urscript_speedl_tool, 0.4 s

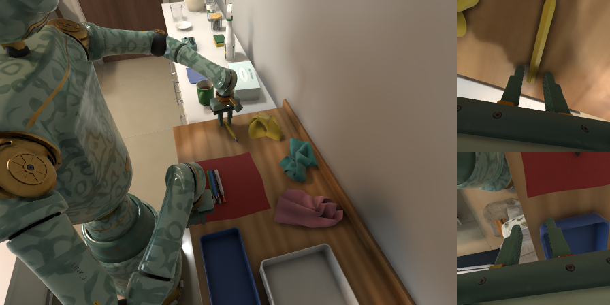R -103 688 324, -1 100 1, 97 1 24, 35. L -23 751 802, -1 100 1, -92 -1 -40, 29. Base. Camera 767, -1 77 64, 100 1 0

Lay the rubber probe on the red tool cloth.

speedl(in_tool([0.000, 0.000, 0.000, 0.00, 0.00, 0.00]), a=5) # right
rq_move(174) # right
speedl(in_tool([-0.002, 0.001, 0.001, 0.00, 0.00, 0.00]), a=5) # left
rq_move(189) # left
set_base([0.000, 0.000, 0.000])
